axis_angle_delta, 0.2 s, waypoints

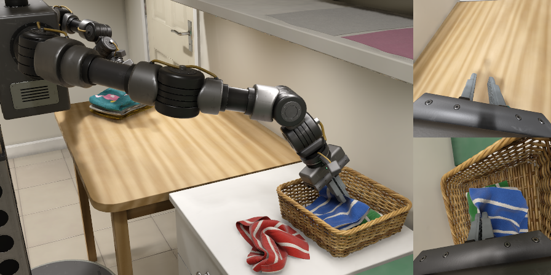R 671 -687 84, 50 -20 -84, -87 -13 -48, 3. L 426 214 122, 33 -61 -72, -94 -12 -33, 26. Camera -36 -1467 691, 37 83 -40, 91 -42 -2

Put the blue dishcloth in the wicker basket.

right position: 0.0 0.0 0.0; rotation: 0.32 0.85 -0.42 0.1; gripper: 0.0
left position: 0.0 0.0 0.0
